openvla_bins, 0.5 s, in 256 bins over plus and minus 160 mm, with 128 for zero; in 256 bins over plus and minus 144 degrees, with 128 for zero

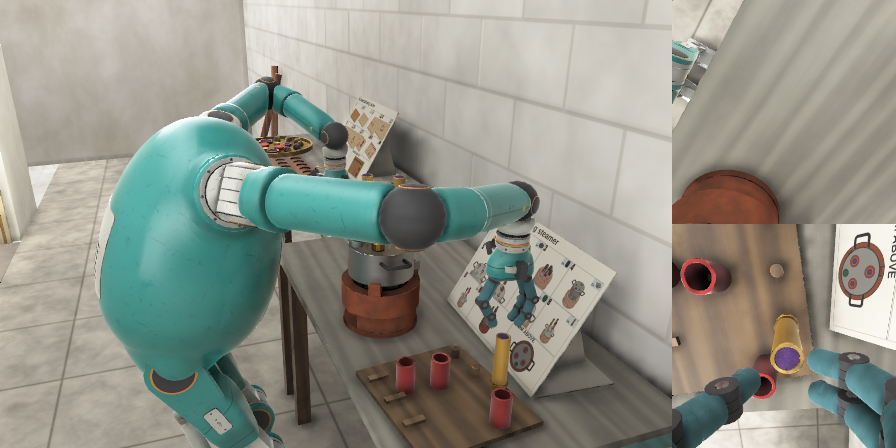R 319 178 1101, 1 93 37, 96 -11 25, 30, tips 0 -24 145, 12 23 147, -12 23 147. L 0 -15 1611, 1 92 39, 67 -30 68, 126, tips 0 95 132, 12 -93 134, -12 -93 134. Base. Camera 769, -2 -93 -37

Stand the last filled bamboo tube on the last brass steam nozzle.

130 138 131 128 128 128 60 128 128 128 128 128 128 128 128 128 128 128 128 128 128 128 255 128 128 128 128 128 128 128 128 128 128 128 128
